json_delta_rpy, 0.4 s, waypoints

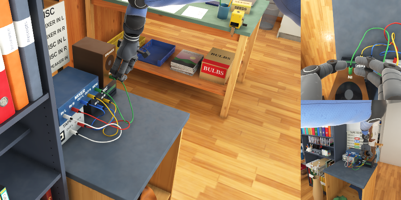R 932 -461 153, 18 -3 -98, 2 100 -3, 18, tips 0 -21 158, 15 20 160, -15 19 160. Base. Camera 370 527 873, 32 -74 -60, -89 -44 7

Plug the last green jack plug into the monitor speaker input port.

{"arm": {"position": {"x": -72.5, "y": 1.0, "z": 43.4}, "rotation": {"roll": -3.9, "pitch": -9.9, "yaw": 1.3}, "grip": 0.19, "thumb": {"thumb_x": 0.0, "thumb_y": -5.6, "thumb_z": 0.0}, "index": {"index_x": 0.0, "index_y": 5.6, "index_z": 0.1}, "middle": {"middle_x": 0.0, "middle_y": 6.3, "middle_z": 0.1}}}
